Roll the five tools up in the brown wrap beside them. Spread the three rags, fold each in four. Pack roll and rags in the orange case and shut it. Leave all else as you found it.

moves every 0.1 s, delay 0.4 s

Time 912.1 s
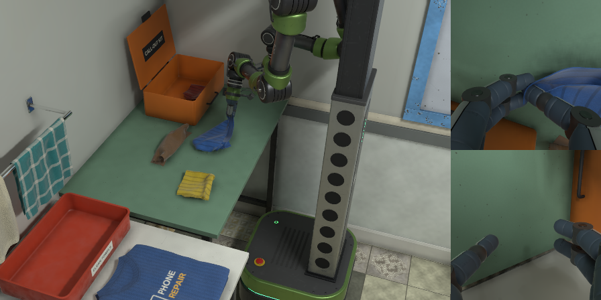C538 R543816786456588516417453530060t500461645i512538647m488538647e627749738 L511833749492598520481518404000t500504642i512500645m488496644e547755675

L504510514499500500500
L504509514499500500500
L504508514499500500500
L504508514499500500500
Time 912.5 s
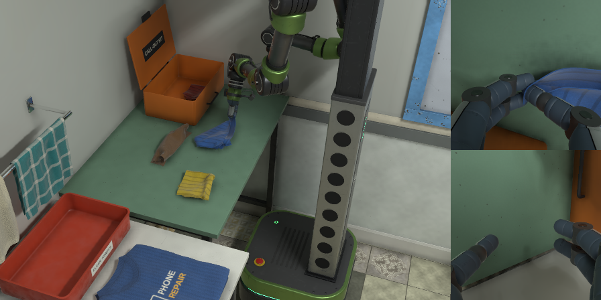C538 R543816786456588516417453530060t500461645i512538647m488538647e627749738 L513838755493598518481516403000t500504642i512500645m488496644e545753683

L504507512
L503504508499500500500
hold
hold
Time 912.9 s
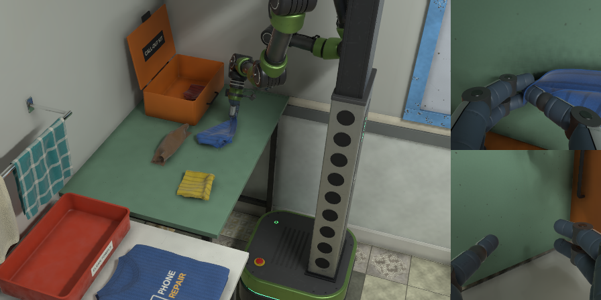C538 R543816786456588516417453530060t500461645i512538647m488538647e627749738 L514841760493598517481515403000t500504642i512500645m488496644e544750690

hold
Li500513493
Lt500493497i500507496m500504498
Lt500503501i500495499m500496501
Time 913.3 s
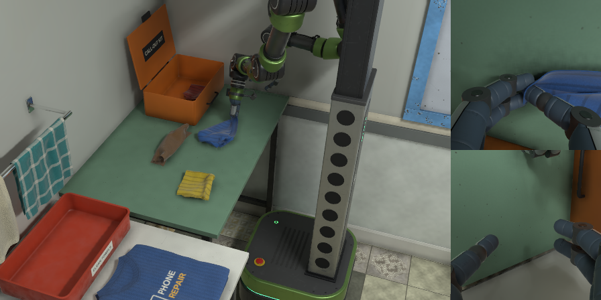C538 R543816786456588516417453530060t500461645i512538647m488538647e627749738 L515843763493599515481514403000t500504642i512500645m488496644e543747696

Lt500510503i500487501m500491502
Lt500512504i500487501m500491503
Lt500511503i500489501m500493502
Li500493501m500494501
Lt500507500i500492500m500492500
